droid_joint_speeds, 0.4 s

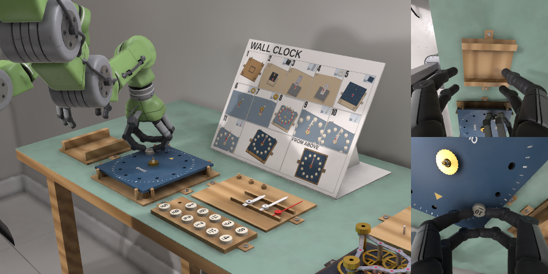R joints -38 18 16 57 150 97 64, 502 126 32, 16 11 -98, -56 83 0, 17, tips 18 -16 131, 18 17 131, -18 6 127, -18 -5 127. L joints 17 4 4 107 116 153 -81, 424 305 95, 0 0 -100, 100 0 0, 80, tips 18 48 147, 18 -48 147, -18 -48 146, -18 48 146. Torso joints 821. Base. Camera -297 -1075 588, 59 73 -35, 76 -64 -6

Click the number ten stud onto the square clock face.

[0.00, 0.00, -0.01, -0.01, 0.01, -0.03, 0.01, 0.98, 0.000, 0.000, 0.000, 0.000, 0.000, 0.000, 0.000, 0.000, 0.000, 0.000, 0.000, 0.000, 0.00, 0.00, 0.00, 0.00, 0.00, 0.01, 0.00, 0.36, 0.000, 0.000, 0.000, 0.000, 0.000, 0.000, 0.000, 0.000, 0.000, 0.000, 0.000, 0.000, -0.001, 0.000, 0.000, 0.000]
